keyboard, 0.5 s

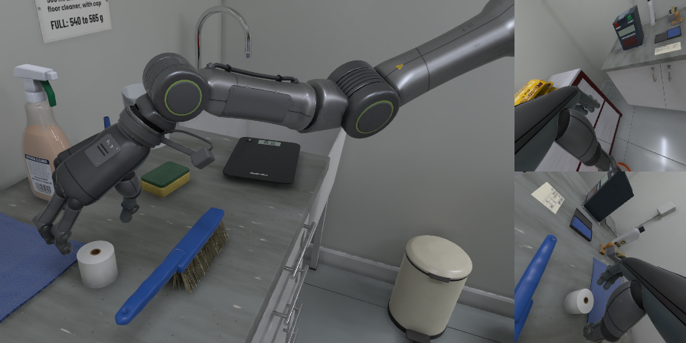R -222 372 467, -24 94 24, -71 0 -70, 79, tips 18 7 148, 28 104 149, 7 103 149, -12 48 79, -25 47 71. L 337 228 -198, 0 100 0, 91 0 42, 114, tips 18 13 147, 25 -124 148, 5 -124 149, -15 -125 145, -33 -123 122. Camera 468, 3 49 87, 100 -5 0

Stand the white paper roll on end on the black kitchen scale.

R> a2 f47 s3 x14 thumb 0 10 0 index 0 -6 0 middle 0 -6 0 ring 0 0 -2 little 0 0 -1
